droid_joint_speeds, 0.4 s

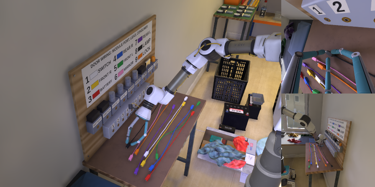R joints 73 26 -132 63 9 20 -113, 669 -11 29, 24 65 -72, -25 -68 -69, 22, tips 0 -17 200, 15 9 200, -15 9 200. Torso joints 485. Base. Camera 268 869 1025, 29 -76 -58, -93 -36 0

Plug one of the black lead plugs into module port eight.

[-0.04, -0.02, 0.02, -0.07, 0.00, 0.03, -0.02, 0.95, 0.000, 0.025, 0.000, -0.015, -0.010, 0.000, 0.009, -0.004, 0.000, 0.000, 0.000, 0.000, 0.000]
